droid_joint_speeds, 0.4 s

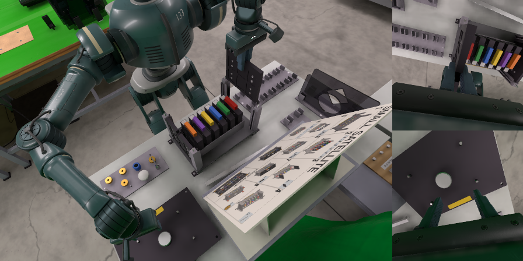R joints 88 53 -90 71 -90 88 -146, 544 -387 112, 0 0 -100, -27 -96 0, 62. L joints 139 36 -114 114 -52 83 67, 360 127 299, 0 0 -100, 0 -100 0, 12. Torso joints 364. Base. Camera 731 -255 763, -49 23 -84, 57 81 -11

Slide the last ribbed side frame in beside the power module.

[0.00, 0.00, 0.00, 0.00, 0.00, 0.00, 0.00, 0.43, -0.11, 0.01, -0.07, 0.13, -0.15, -0.16, 0.07, 1.00, 0.000, 0.000, 0.000, 0.000]
